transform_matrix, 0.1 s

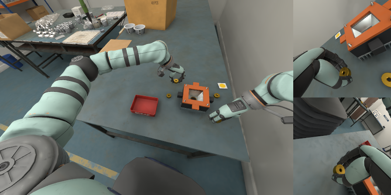R 444 -147 54, 0 0 -100, -45 89 0, 20, tips 13 24 104, 18 56 105, 4 56 105. L 604 60 60, -1 0 -100, -45 89 0, 20, tips 13 -24 104, 18 -56 105, 3 -57 105. Base. Camera 214 32 465, 49 29 -82, 36 -92 -11
right matrix: -0.892 -0.453 -0.004 0.444 -0.453 0.892 0.001 -0.147 0.003 0.003 -1.000 0.054; gripper: 0.020; thumb: 0.013 0.024 0.104; index: 0.018 0.056 0.105; middle: 0.004 0.056 0.105
left matrix: -0.892 -0.452 -0.009 0.604 -0.452 0.892 -0.001 0.060 0.008 0.003 -1.000 0.060; gripper: 0.020; thumb: 0.013 -0.024 0.104; index: 0.018 -0.056 0.105; middle: 0.003 -0.057 0.105
base: 0.000 0.000 0.000

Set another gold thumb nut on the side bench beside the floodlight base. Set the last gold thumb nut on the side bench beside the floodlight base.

right matrix: -0.915 -0.403 -0.004 0.442 -0.403 0.915 0.002 -0.149 0.003 0.003 -1.000 0.025; gripper: 0.005; thumb: 0.014 0.038 0.100; index: 0.017 0.046 0.102; middle: 0.004 0.051 0.103
left matrix: -0.964 -0.265 -0.001 0.606 -0.265 0.964 0.003 0.062 0.001 0.003 -1.000 0.029; gripper: 0.005; thumb: 0.014 -0.038 0.100; index: 0.017 -0.048 0.103; middle: 0.003 -0.053 0.103
